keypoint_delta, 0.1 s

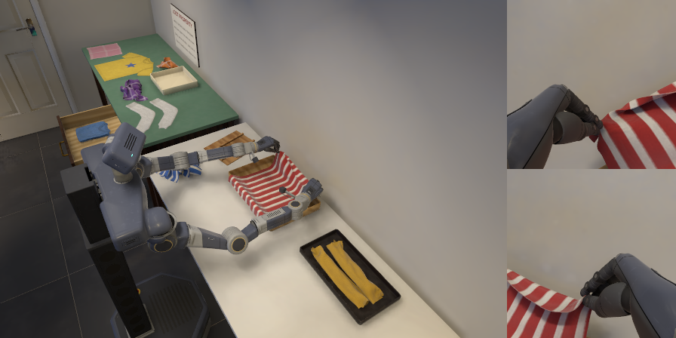R 287 1219 1268, 21 63 75, 61 -68 40, 0, tips 14 41 125, 23 49 125, 4 48 126, -13 47 122, -28 49 110. L 132 1218 1533, 61 73 31, -65 68 -33, 0, tips 14 -43 125, 23 -47 124, 3 -55 127, -13 -47 122, -27 -48 109. Base. Camera 2159, 0 66 75, 100 0 0

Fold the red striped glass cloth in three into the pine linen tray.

R496508501500507493501508493t502519493i496490496m501494497r500501500l500500500 L498509500494506497495507497t503479492i497509497m501510495r500500500l500500500 B500500500
